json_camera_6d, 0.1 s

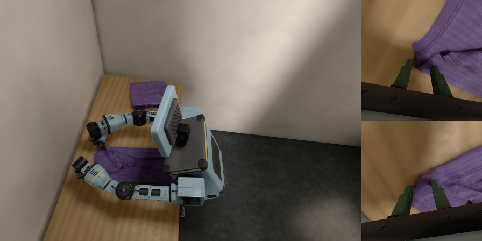R -569 178 1499, -5 60 80, 99 16 -6, 37. L -587 371 1372, -6 57 82, 95 -22 22, 37. Base. Camera 1436, 16 -58 -80
{"right": {"position": [-0.569, 0.178, 1.499], "rotation": [0.159, -0.783, 0.601, 0.986, 0.157, -0.056], "gripper": 0.037}, "left": {"position": [-0.587, 0.371, 1.372], "rotation": [-0.308, -0.793, 0.526, 0.949, -0.219, 0.224], "gripper": 0.037}, "base": [0.000, 0.000, 0.000]}

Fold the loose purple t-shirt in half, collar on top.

{"right": {"position": [-0.569, 0.179, 1.499], "rotation": [0.161, -0.783, 0.600, 0.986, 0.160, -0.056], "gripper": 0.037}, "left": {"position": [-0.588, 0.372, 1.372], "rotation": [-0.308, -0.793, 0.526, 0.949, -0.219, 0.226], "gripper": 0.037}, "base": [0.000, 0.000, 0.000]}
